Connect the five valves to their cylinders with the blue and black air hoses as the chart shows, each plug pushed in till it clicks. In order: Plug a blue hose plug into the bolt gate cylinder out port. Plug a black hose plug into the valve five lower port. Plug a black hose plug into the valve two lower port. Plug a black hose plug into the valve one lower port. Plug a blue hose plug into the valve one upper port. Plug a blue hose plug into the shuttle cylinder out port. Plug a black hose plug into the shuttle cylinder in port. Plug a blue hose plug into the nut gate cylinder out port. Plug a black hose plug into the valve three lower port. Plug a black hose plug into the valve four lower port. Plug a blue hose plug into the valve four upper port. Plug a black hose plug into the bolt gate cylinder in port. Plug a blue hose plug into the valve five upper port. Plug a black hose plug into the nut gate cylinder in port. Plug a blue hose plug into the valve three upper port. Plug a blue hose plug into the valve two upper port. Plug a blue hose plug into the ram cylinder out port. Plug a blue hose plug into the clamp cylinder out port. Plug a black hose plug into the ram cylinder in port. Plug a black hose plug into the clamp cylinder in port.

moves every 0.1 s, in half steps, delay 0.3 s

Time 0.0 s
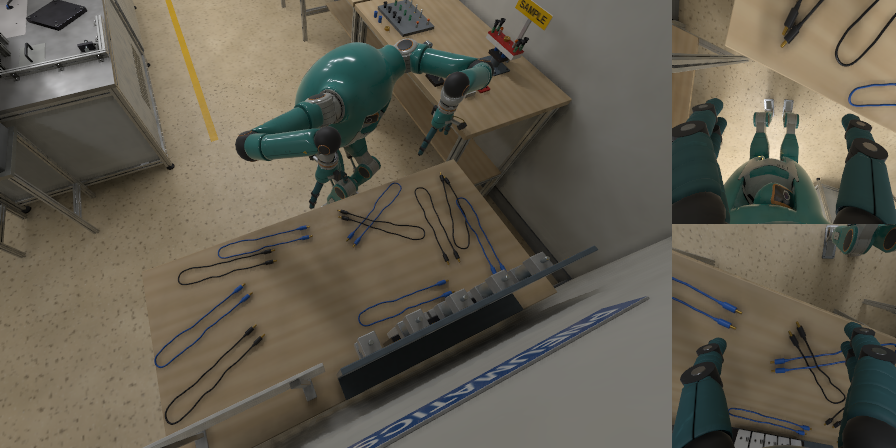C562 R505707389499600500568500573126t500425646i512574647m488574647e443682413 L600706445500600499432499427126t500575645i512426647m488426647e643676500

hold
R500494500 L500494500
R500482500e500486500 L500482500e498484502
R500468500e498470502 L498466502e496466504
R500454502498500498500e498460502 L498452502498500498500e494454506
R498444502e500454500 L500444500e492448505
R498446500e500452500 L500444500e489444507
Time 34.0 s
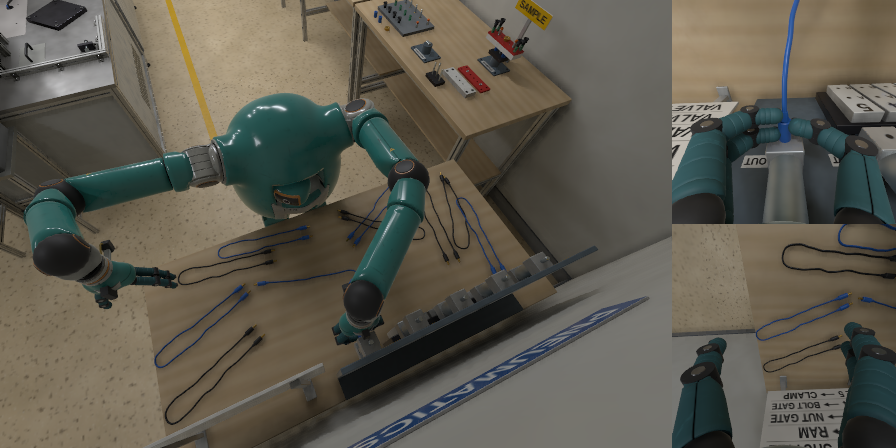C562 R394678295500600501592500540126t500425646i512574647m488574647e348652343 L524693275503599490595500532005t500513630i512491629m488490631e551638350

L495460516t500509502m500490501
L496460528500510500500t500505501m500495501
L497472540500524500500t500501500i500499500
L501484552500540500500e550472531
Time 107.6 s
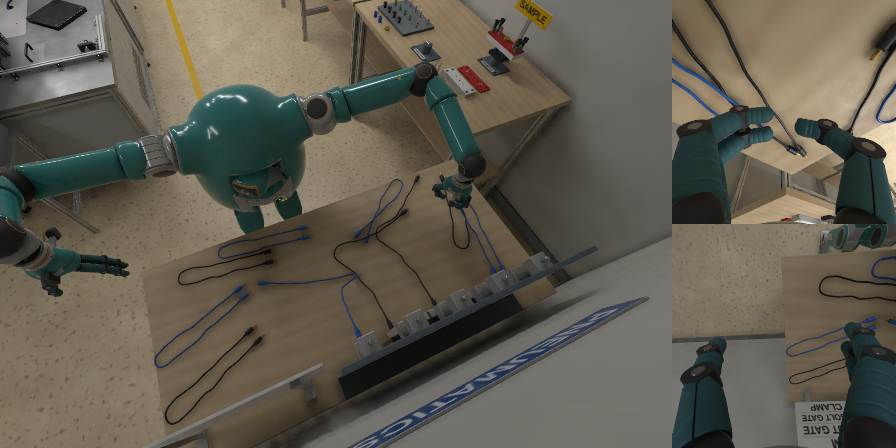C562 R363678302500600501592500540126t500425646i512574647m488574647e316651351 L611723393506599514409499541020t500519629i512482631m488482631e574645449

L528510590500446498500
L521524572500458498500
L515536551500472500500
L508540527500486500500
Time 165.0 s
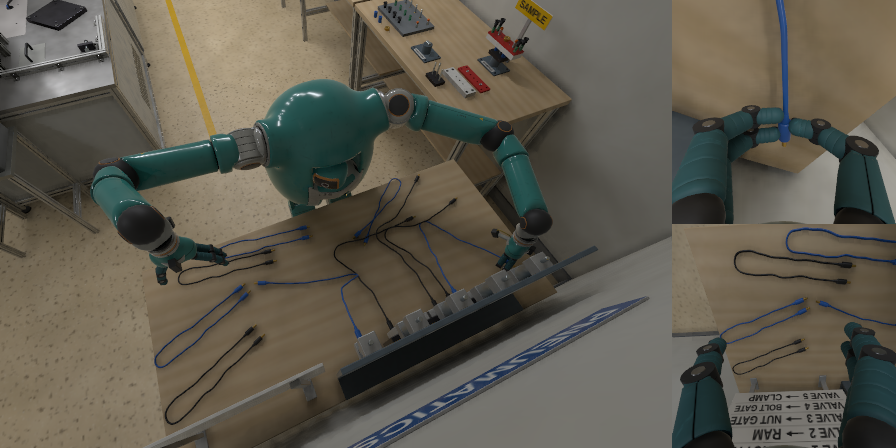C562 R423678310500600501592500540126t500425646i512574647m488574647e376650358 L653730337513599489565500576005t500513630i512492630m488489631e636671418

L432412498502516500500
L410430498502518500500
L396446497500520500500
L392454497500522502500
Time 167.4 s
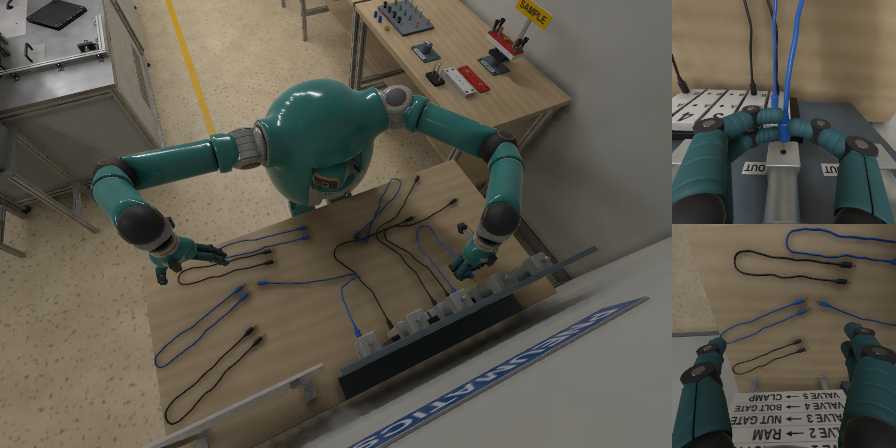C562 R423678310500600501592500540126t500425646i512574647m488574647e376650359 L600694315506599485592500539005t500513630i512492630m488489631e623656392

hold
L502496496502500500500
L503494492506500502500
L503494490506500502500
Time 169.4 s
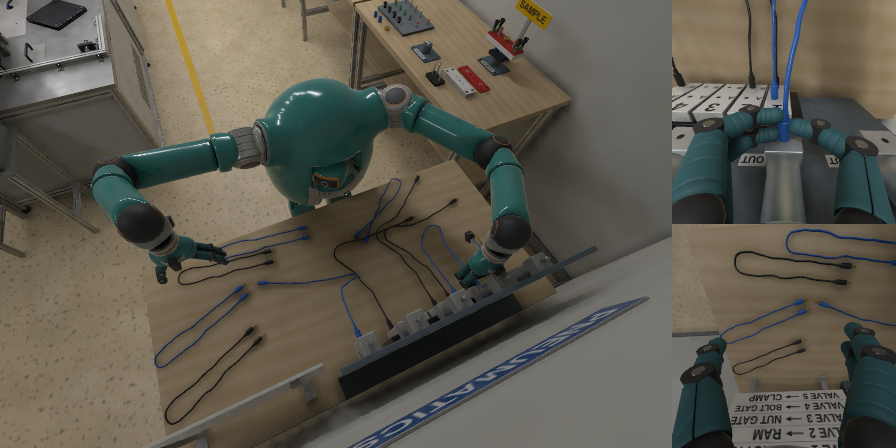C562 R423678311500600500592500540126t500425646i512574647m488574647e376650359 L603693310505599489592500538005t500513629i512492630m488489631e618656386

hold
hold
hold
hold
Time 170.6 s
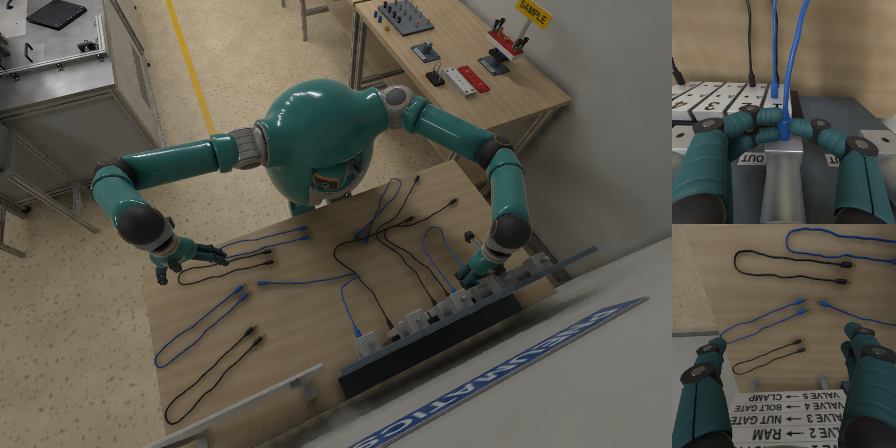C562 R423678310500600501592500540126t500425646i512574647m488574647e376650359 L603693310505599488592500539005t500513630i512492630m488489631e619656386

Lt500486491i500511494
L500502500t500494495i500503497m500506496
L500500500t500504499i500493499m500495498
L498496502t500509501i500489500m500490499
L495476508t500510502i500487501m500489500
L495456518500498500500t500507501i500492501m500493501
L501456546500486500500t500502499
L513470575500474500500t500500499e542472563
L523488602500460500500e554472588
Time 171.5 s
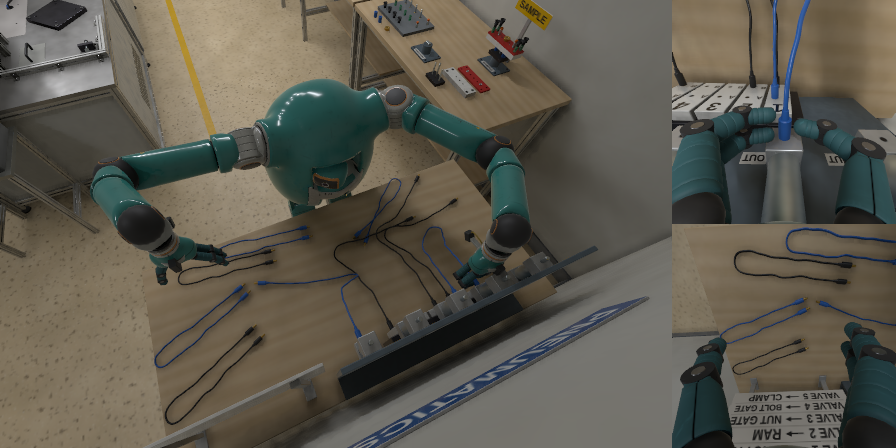C562 R423678310500600501592500540126t500425646i512574647m488574647e376650359 L602690311505599488592500538024t500522630i512480630m488480630e619654387

L528504618500448500500e556486600
L530526622500438500500e551500606
L528542618500434500500
L527552612500430500500
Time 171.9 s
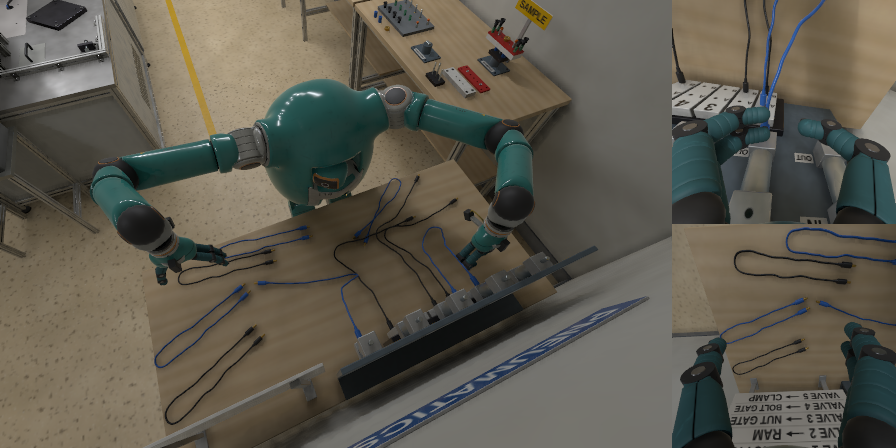C562 R423678310500600501592500540126t500425646i512574647m488574647e376650359 L605684325508599488584500554027t500523629i512479631m488479631e626649398

L527554610500428500500
L527554606502428502500
L527554606502428502500
L527556608502428500500
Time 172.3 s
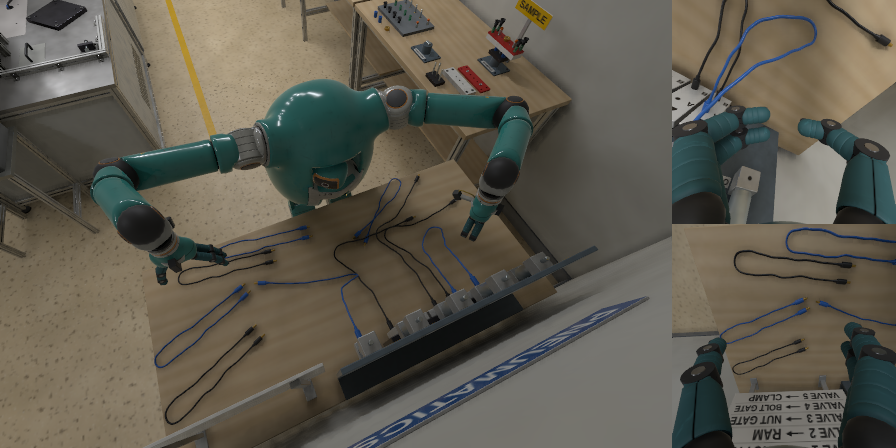C562 R423678310500600501592500540126t500425646i512574647m488574647e376650359 L611692350513599492549500587027t500522629i512479631m488479631e635650421

L527558608500428498500
L527560606500432498500
L525562602502438500500
L520566586502448500500
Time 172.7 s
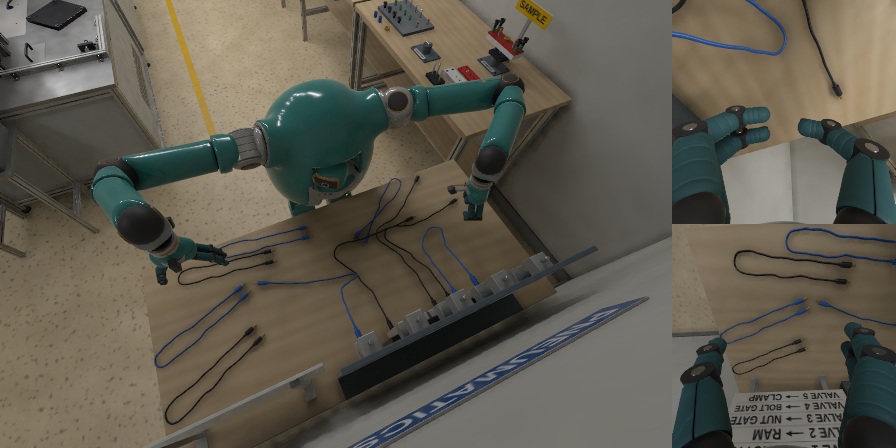C562 R423678310500600501592500540126t500425646i512574647m488574647e376650359 L617704374515599500498500600027t500522629i512479631m488479631e637648443

L518568565500458500500
L513568543500470500500
L508562525500478500500
L501552510
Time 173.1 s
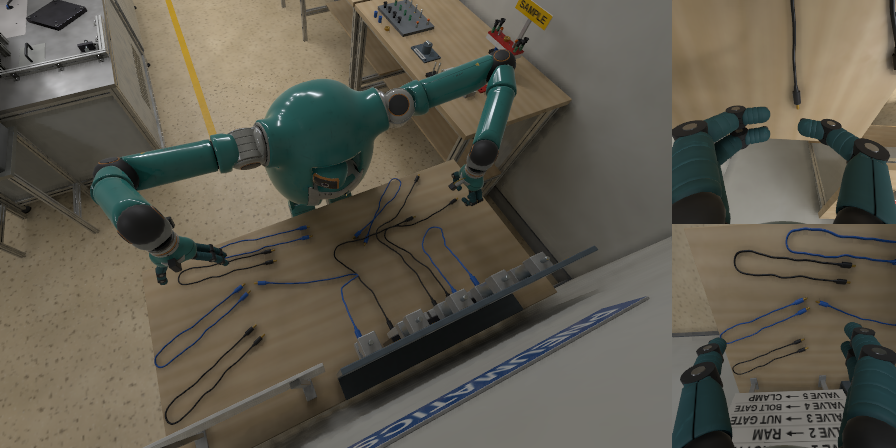C562 R423678310500600501592500540126t500425646i512574647m488574647e376650359 L622720397514599508450500587027t500522629i512479631m488479631e631641462

L500540502500496500500
L500522500
L500508500
hold
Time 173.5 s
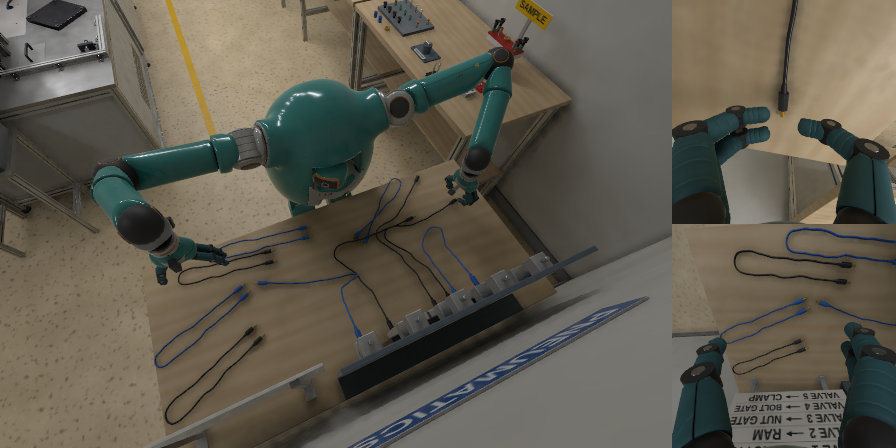C562 R423678310500600501592500540126t500425646i512574647m488574647e376650358 L624732401513599510439500579027t500522629i512479631m488479631e633643461

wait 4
L498500498
L496502496
L495506492500502500500
L495506492
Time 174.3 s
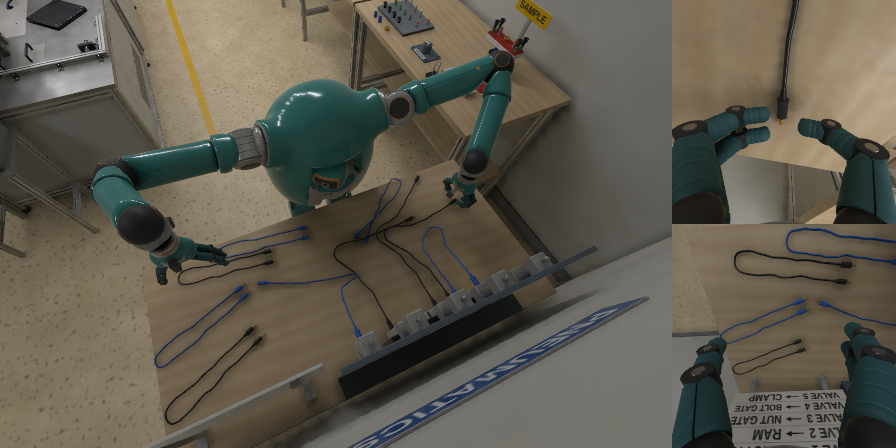C562 R423678310500600501592500540126t500425646i512574647m488574647e376650359 L624734401513599510439500579027t500522629i512479631m488479631e633644461

L495506492
L494506494500502500500
L496508496
L498510498
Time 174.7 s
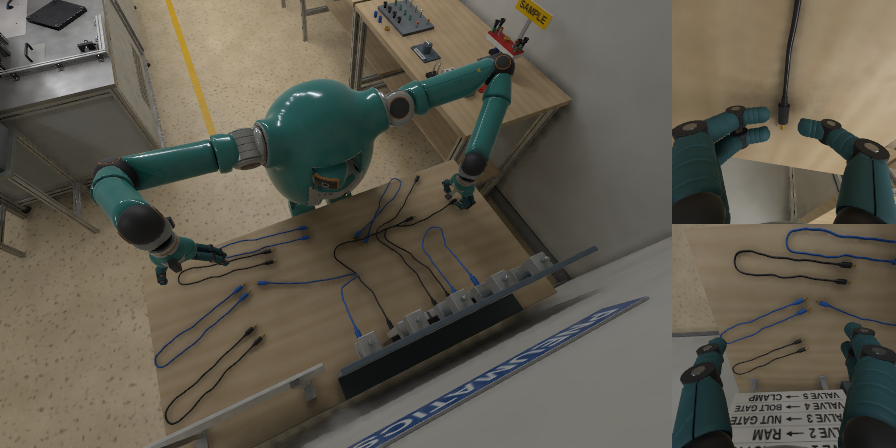C562 R423678310500600501592500540126t500425646i512574647m488574647e376650359 L622735400513599510439500580027t500522629i512479631m488479631e634646459

L500510500
L500510500
L500510500
L500512500
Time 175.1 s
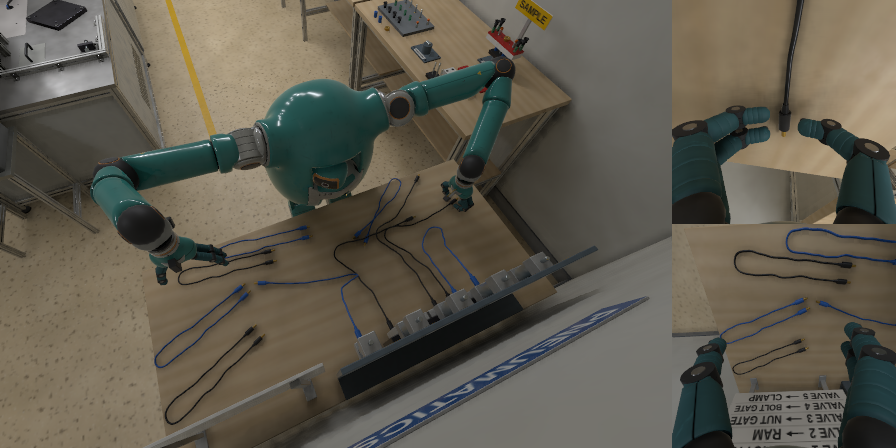C562 R423678310500600501592500540126t500425646i512574647m488574647e376650359 L622737399513599510440500580027t500522629i512479631m488479631e634647458

L500512500
L500510500
L500510500
L500510500
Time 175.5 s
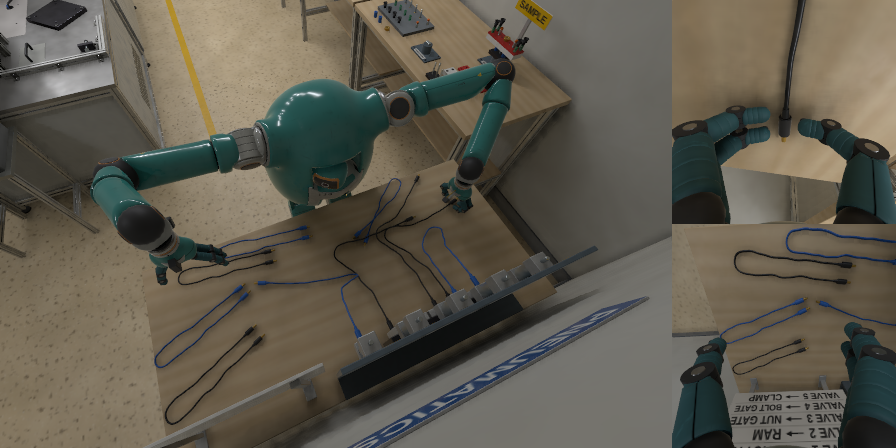C562 R423678310500600501592500540126t500425646i512574647m488574647e376650359 L622739399513599510440500580027t500522629i512479631m488479631e635648457

L500500500
hold
hold
Li500500501
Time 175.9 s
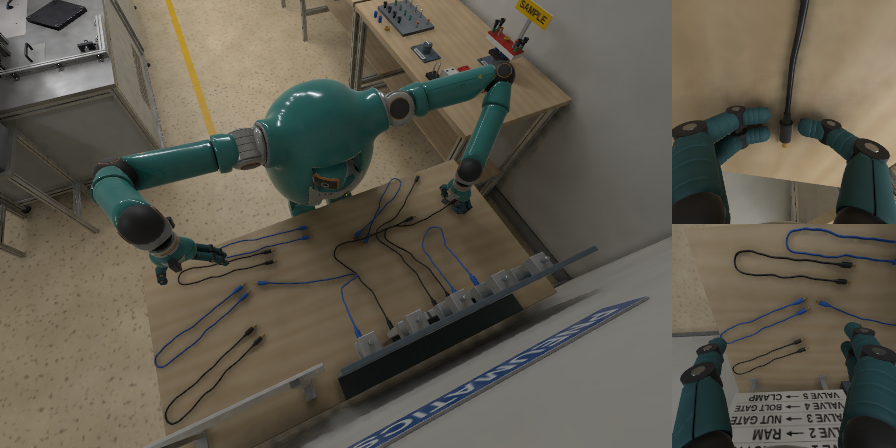C562 R423678310500600501592500540126t500425646i512574647m488574647e376650359 L622741399513599509440500580026t500522629i512479629m488479631e635649457

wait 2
Lt500499500i500501501m500501500
L500500502t500495500i500505500m500505500
hold
Lt500496500i500505500m500505500
Lt500497500i500505500m500505500
Li500505500m500505500
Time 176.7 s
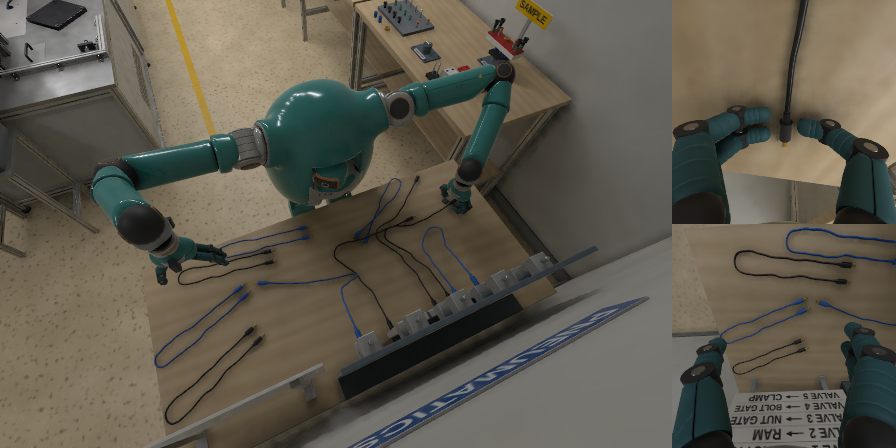C562 R423678310500600501592500540126t500425646i512574647m488574647e376650359 L622740399513599510440500580024t500521629i512480631m488480631e635649457

Lt500497500i500505500m500505500
Lt500497500i500505500m500505500
Lt500496500i500505500m500505500
Lt500501500i500505500m500500499
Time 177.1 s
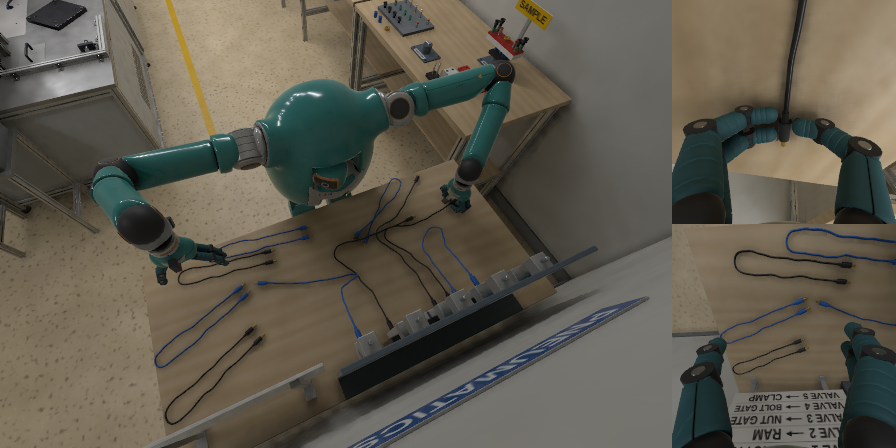C562 R423678310500600501592500540126t500425646i512574647m488574647e376650359 L622740399513599510440500580013t500516629i512487631m488486631e635649457

Lt500497498i500502498m500503498
Lt500490494i500507495m500508495
Lt500485491i500510493m500512494
Lt500485491i500511493m500513493
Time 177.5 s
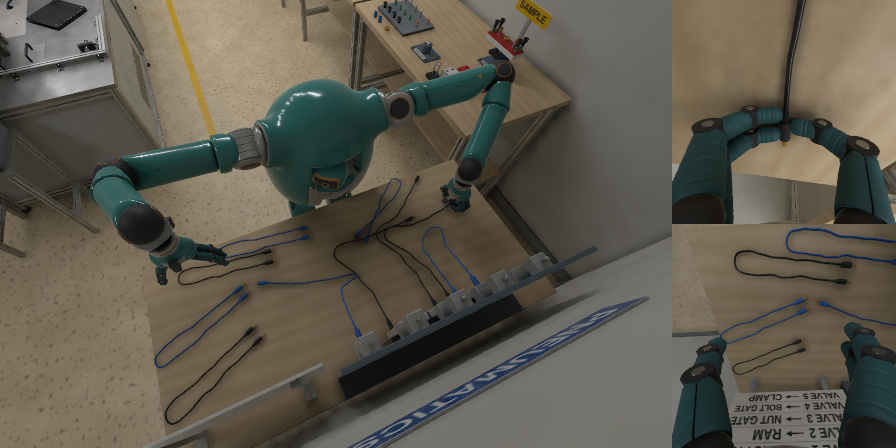C562 R423678310500600501592500540126t500425646i512574647m488574647e376650359 L622740399513599510440500580008t500516630i512491631m488489631e635649457

Li500511494
L498490500
L496474498i500511494
L489452491500504500500
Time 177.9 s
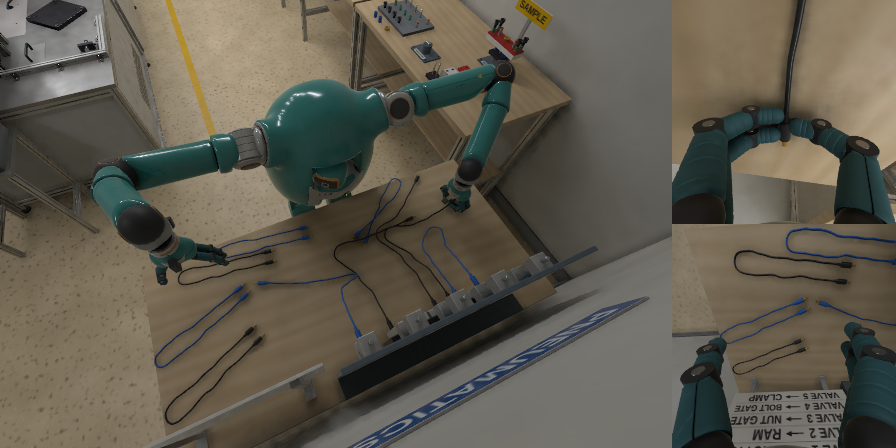C562 R423678310500600501592500540126t500425646i512574647m488574647e376650359 L622740399513599510440500580006t500514629i512492630m488489631e635649457

L475436484500510500500
L458422473500520500500
L444410464500532500500
L435404458502542500500
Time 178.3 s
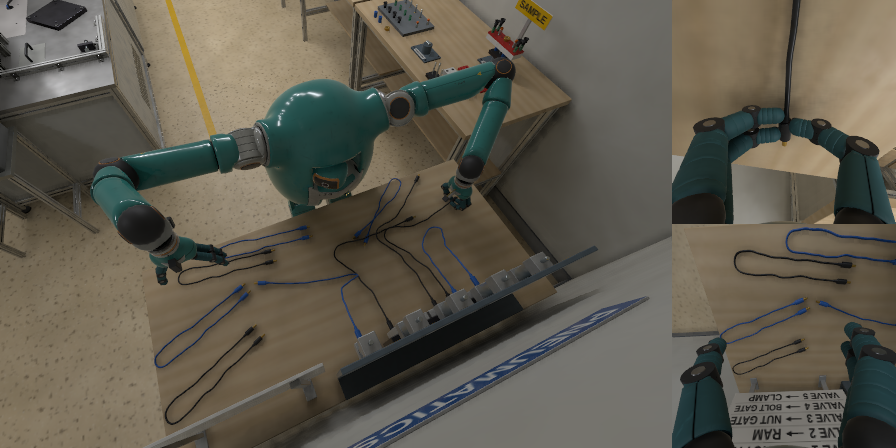C562 R423678310500600501592500540126t500425646i512574647m488574647e376650359 L621735398513599510441500581005t500513630i512492630m488489631e634647458

L429404457502548500500
L425404459502552500500
L424404461500556500500e505498416
L426404461500560502500
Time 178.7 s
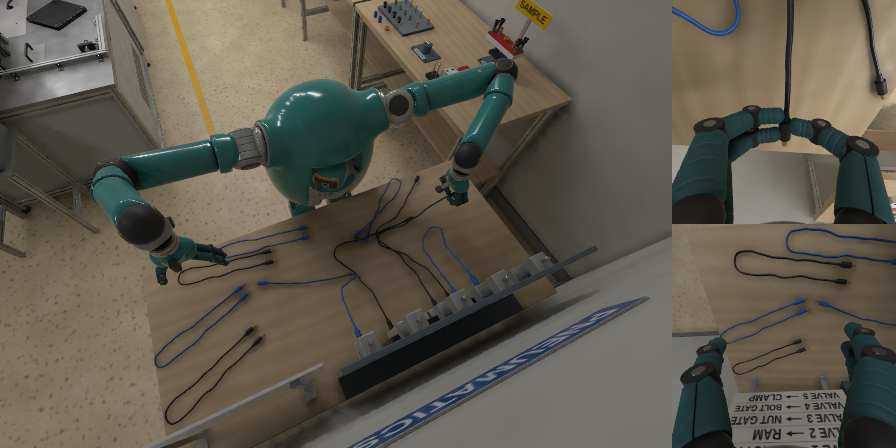C562 R423678310500600501592500540126t500425646i512574647m488574647e376650358 L608713390516599506464500593005t500513630i512492630m488489631e636646449

L429404457502560502500
L439404448502560500500e483478399
L454404435500562500500e473450422
L471408420500562500500e468436442
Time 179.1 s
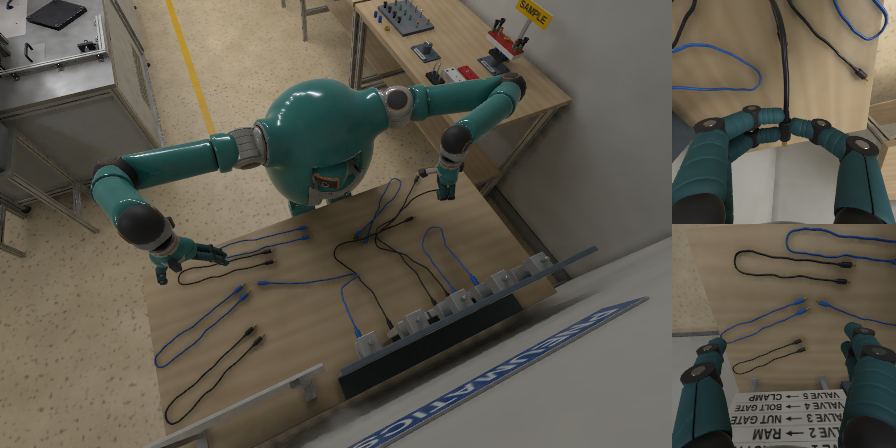C562 R423678310500600501592500540126t500425646i512574647m488574647e376650359 L592692382517599499506500600005t500514630i512492630m488489631e636645430

L488412409500560500500e467434456
L505426400500558502500e468448462
Re500502500 L519444389498558502500e471468458
L534474384498554500500e475486454
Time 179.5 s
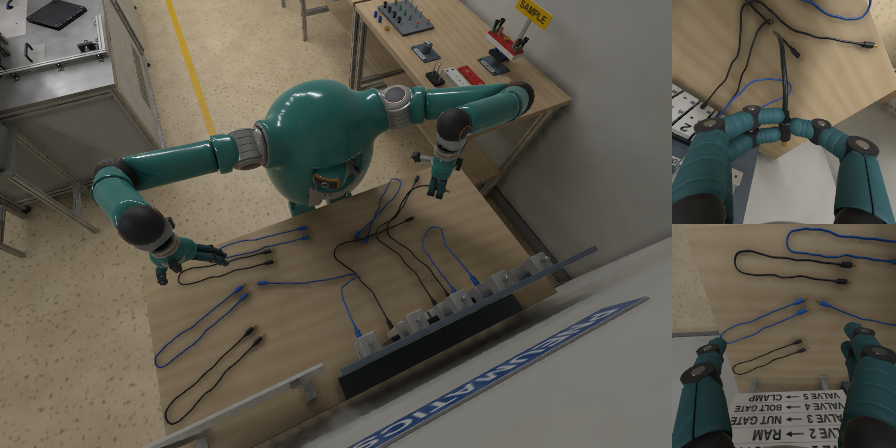C562 R423678310500600501592500540126t500425646i512574647m488574647e376650359 L583672366515599492550499587005t500514630i512492630m488489631e629633416

L544500385498550498500e481504453
L547514391496544498500e483516453
L547532401498536500500e487530451
L540530414498524500500e485524457
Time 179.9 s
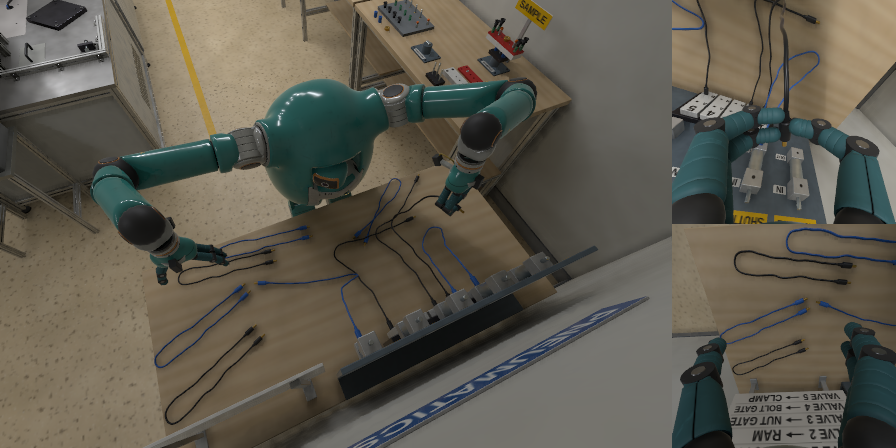C562 R423678310500600501592500540126t500425646i512574647m488574647e376650359 L588662343510599488580500560005t500514630i512492630m488489631e623629406

L535532428498512498500e484520463
L526526444
L519522457498502500500
L514516475
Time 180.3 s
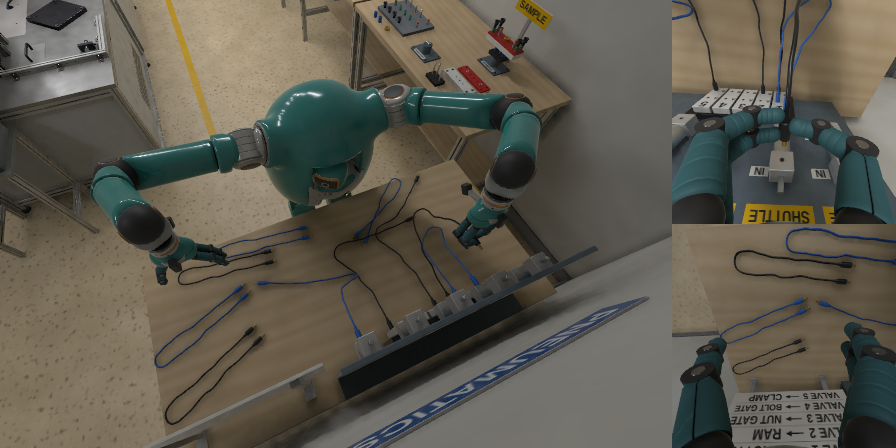C562 R423678310500600501592500540126t500425646i512574647m488574647e376650359 L596667323506599486592500540005t500514630i512492630m488489631e620634396

L507508490
hold
hold
hold
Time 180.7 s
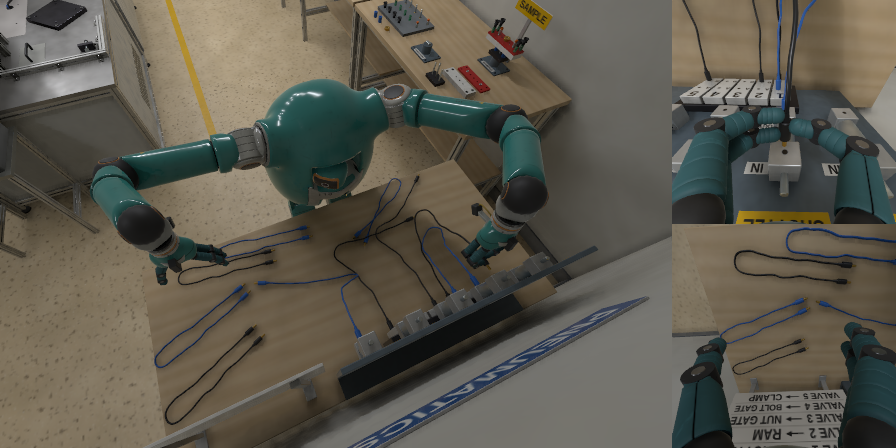C562 R423678310500600501592500540126t500425646i512574647m488574647e376650359 L600671315506599485592500538005t500514630i512492630m488489631e618636392

hold
hold
hold
hold
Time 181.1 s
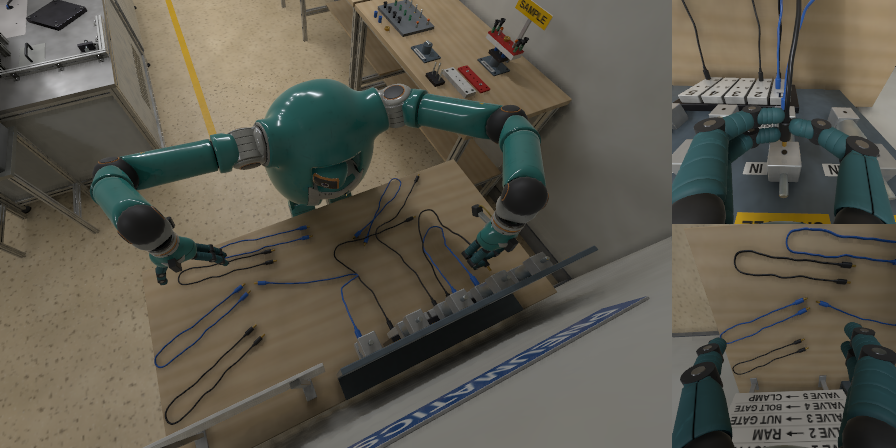C562 R423678310500600501592500540126t500425646i512574647m488574647e376650359 L600671315506599485592500538005t500514630i512492630m488489631e618636392

L500498498
L500496496502498500500
L502492494504498500500
L503492492506498502500
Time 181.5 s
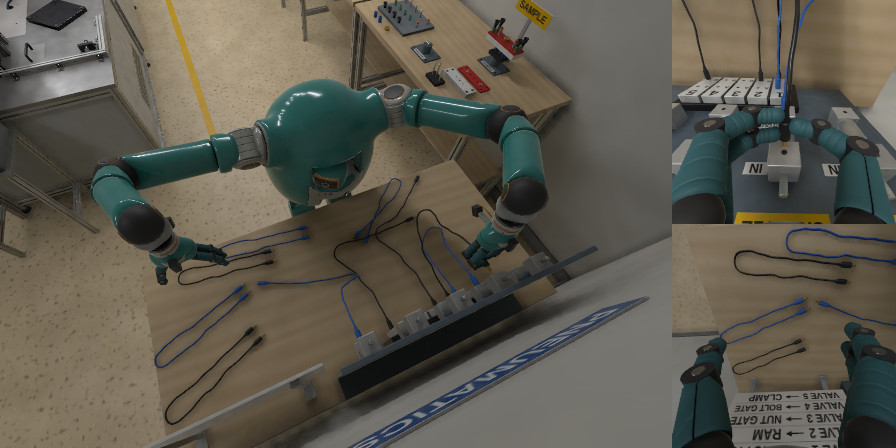C562 R423678310500600501592500540126t500425646i512574647m488574647e376650359 L600671315506599485592500538005t500514630i512492630m488489631e618636392

L503494492
L503500492
L505504492
L505506492
